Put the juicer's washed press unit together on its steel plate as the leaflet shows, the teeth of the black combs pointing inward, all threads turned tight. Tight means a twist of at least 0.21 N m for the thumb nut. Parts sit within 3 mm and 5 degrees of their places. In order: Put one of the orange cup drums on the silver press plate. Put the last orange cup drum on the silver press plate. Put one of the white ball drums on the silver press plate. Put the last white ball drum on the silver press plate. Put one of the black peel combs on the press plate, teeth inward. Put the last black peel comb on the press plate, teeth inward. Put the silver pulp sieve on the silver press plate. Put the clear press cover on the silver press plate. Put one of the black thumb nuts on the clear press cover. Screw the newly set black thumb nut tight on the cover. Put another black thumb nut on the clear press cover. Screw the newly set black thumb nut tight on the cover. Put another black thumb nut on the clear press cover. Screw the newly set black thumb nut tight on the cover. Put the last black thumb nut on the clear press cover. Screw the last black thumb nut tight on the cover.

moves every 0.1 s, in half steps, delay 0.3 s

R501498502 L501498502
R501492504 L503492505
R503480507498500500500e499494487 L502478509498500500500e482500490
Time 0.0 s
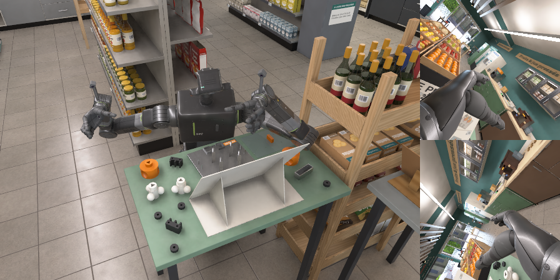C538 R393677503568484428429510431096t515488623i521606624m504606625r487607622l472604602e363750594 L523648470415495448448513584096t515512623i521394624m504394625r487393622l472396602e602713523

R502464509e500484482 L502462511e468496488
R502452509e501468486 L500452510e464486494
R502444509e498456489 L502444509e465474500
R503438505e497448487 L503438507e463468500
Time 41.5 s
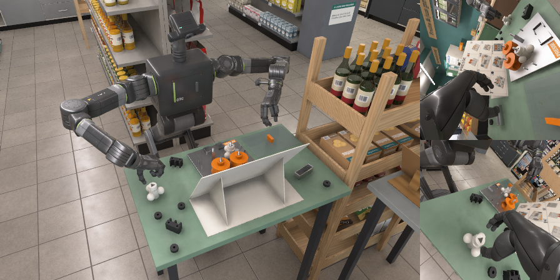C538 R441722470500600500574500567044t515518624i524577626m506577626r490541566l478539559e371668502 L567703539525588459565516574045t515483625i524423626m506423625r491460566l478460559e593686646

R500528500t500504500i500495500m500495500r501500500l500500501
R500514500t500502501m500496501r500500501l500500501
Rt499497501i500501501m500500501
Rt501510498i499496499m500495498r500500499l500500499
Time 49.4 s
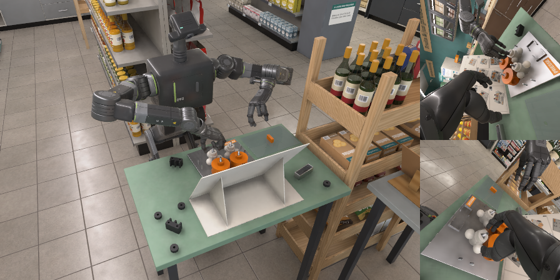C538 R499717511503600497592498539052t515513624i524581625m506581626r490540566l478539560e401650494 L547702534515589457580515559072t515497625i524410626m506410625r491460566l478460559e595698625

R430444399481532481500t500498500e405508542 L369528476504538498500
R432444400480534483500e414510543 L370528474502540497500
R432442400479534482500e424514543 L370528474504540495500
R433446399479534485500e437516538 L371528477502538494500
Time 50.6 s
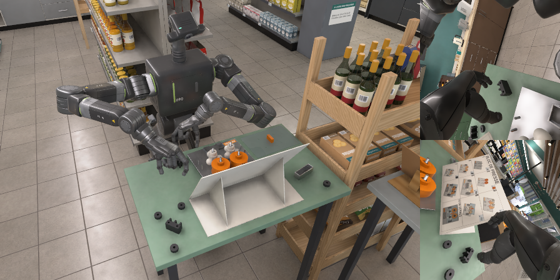C538 R465696445509596475595484472072t515503624i524590625m506590625r490540566l478539560e373653505 L467720518492591460599501483072t515497625i524410626m506410625r491460566l478460559e557710559

R502570460519510504500e551530468 L493516502499502502500
R502564477510506503500
R501562486506506502500
R500560493504504501500
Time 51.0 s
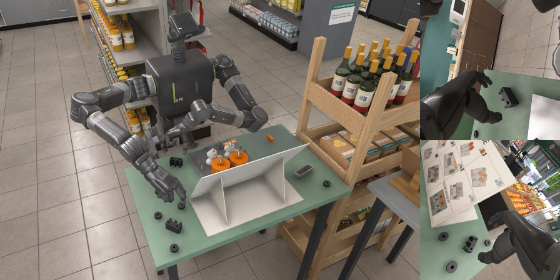C538 R465711431501600496591498458072t515503624i524590625m506590625r490540566l478539560e387657496 L460726516490591459597500475072t515497625i524410626m506410625r491460566l478460559e551712556

R501552496
R502536501
R500516503
hold
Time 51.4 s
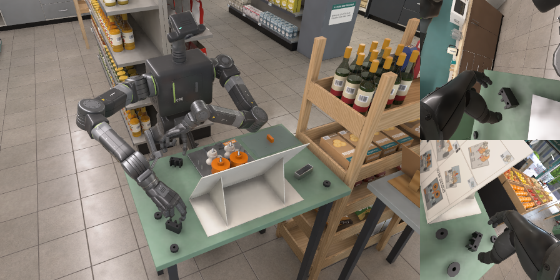C538 R464722428500600500589500455072t515503624i524590625m506590625r490540566l478539560e390661494 L460726516490591459597500475072t515497625i524410626m506410625r491460566l478460559e551712556

hold
hold
hold
hold
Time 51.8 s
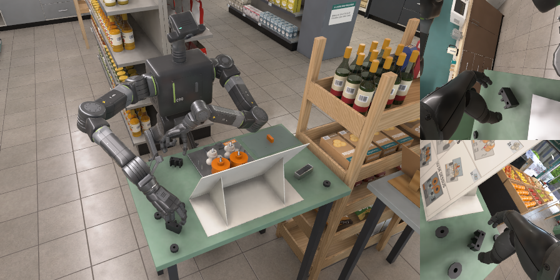C538 R464726428500600500589500455072t515503624i524590625m506590625r490540566l478539560e390664493 L460726516490591459597500475072t515497625i524410626m506410625r491460566l478460559e551712556

R504496505 L502498504
R505494506 L505498504
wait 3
L500514503t500499500i500501500m500502500
L500532503t500498500
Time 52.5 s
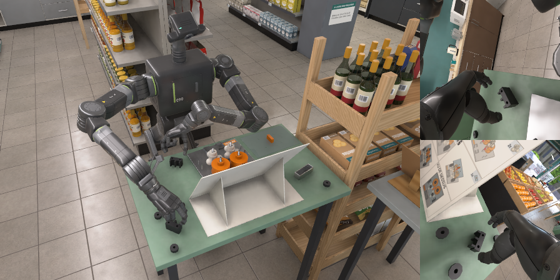C538 R465726429500600500589500455072t515503624i524590625m506590625r490540566l478539560e390663493 L460726516490591459597500476072t515497625i524410626m506410625r491460566l478460559e552713557

L502546504t500488500i499505500m500506499r500500499l501500499
L502548504t500496500i500504500m500504500r499500500l501501500
L500540503t500497500i500504500m500505500
L500528503t500497500i500504500m500505501r500500501
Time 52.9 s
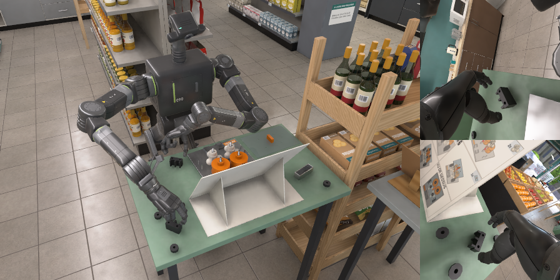C538 R465726429500600500589500455072t515503624i524590625m506590625r490540566l478539560e390663493 L460730516490591459597500475070t515496625i524410626m506412625r491460566l478460559e552716559

L500514503t500497500i500504500m500505500
Lt500497500i500505500
Lt500495500i500503500m500503500
Lt501484498i499507499m500508498r500499498l500499498
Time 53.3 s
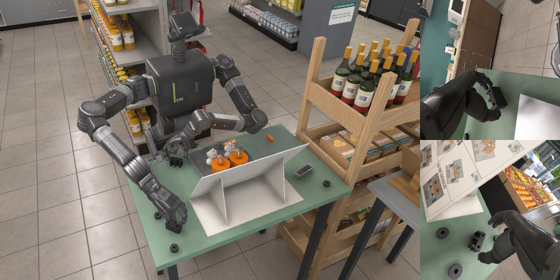C538 R465726429500600500589500455072t515503624i524590625m506590625r490540566l478539560e390663493 L460738517490591459597500475057t515489625i524416626m506418625r490460566l479461559e552719561

Lt502474495i499511499m500512497r500500497l501500497
Lt502478496i499509499m500511497l501500497
Lt501482497m500511498r500500497l501500497
L500484503t500490499i500506500m500508499r500500497
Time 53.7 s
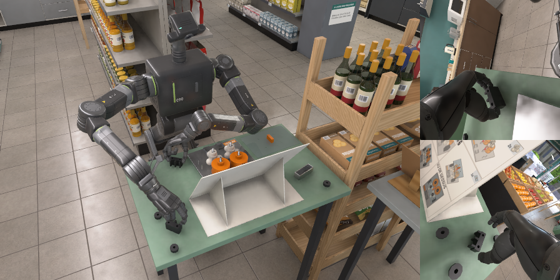C538 R465726429500600500589500455072t515503624i524590625m506590625r490540566l478539560e390663493 L460739517490591459597500475051t515486624i523420625m506420625r490460564l479461558e552719561

L500462503500502500500t500493500i500504500m500506500l500500498
L508436503500504500500t500495500i500503500m500505500r500500497l500500498
L518418506500506500500t500495500i499502500m500504500l500499498
L536410509500510500500t500496499m500503499r499499499l500499500
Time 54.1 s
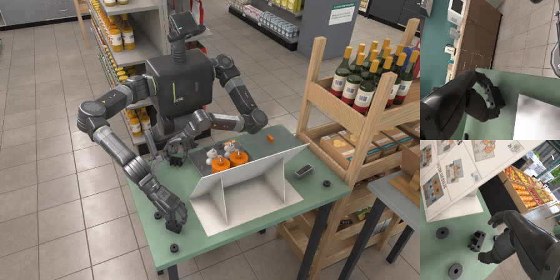C538 R465726429500600500589500455072t515503624i524590625m506590625r490540566l478539560e390663493 L460737517490591459597500475051t515486624i524420626m506421625r491460561l479461555e552719561

L557414514500516500500m500502499r499498501
L579426518499524502500t500497499i500501499r499499502l500500502
L598442522500532500500t500496500i500501500l500500502
L611456525500536500500t500494500m501503500r500500501
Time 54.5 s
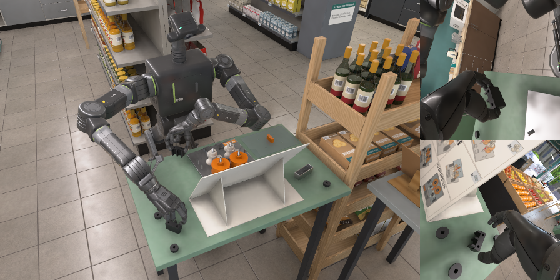C538 R465726429500600500589500455072t515503624i524590625m506590625r490540566l478539560e390663493 L465721518487591460595500470052t515488624i523420626m506421626r490460559l479460553e554711557

L620464526500536500500t500493500i500502500m500504499
R500498503 L620470526500536500500t500493500i500503500r500499499l500500499
L620472526501538498500r500499498
L618480525501538498500
